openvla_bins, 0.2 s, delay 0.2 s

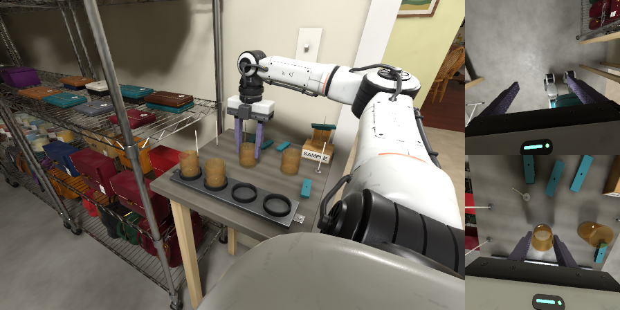R 50 -13 668, -1 86 52, 87 26 -42, 55. L -378 100 -56, 0 85 52, 48 -45 75, 128. Base. Head -61 31. Camera 386, 0 -86 -52

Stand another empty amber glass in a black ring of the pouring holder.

128 120 118 128 128 128 90 128 128 128 128 128 128 255 128 128 128 128 128
